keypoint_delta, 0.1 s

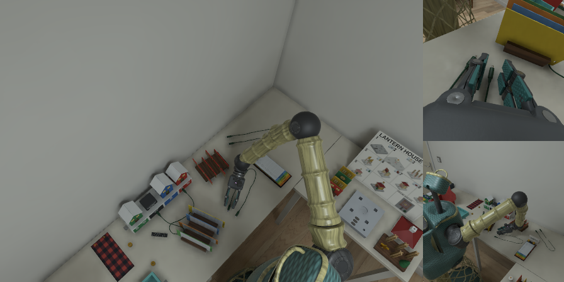R 99 1528 504, -27 53 -80, -95 0 32, 32. Camera 1568, 0 87 50, 100 0 0

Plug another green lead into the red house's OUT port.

R499509496500502501500501501
